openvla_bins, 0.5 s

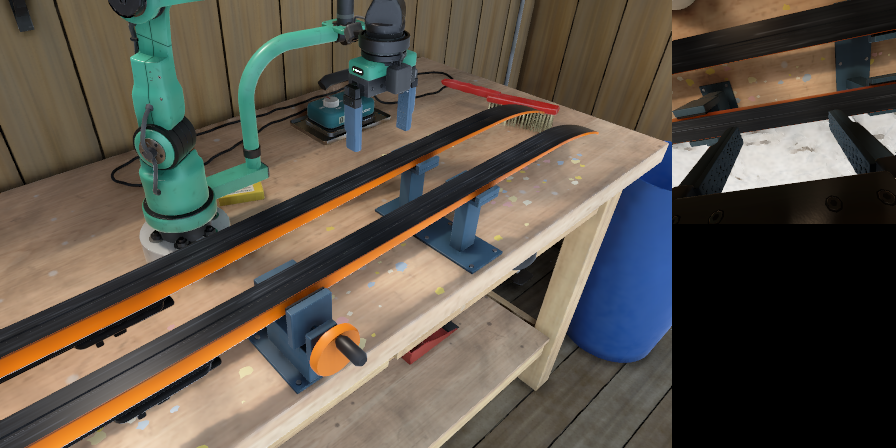R 55 -118 646, 1 80 60, 77 -39 51, 76. Camera 551, 0 -80 -60

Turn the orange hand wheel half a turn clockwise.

121 145 113 128 128 128 255
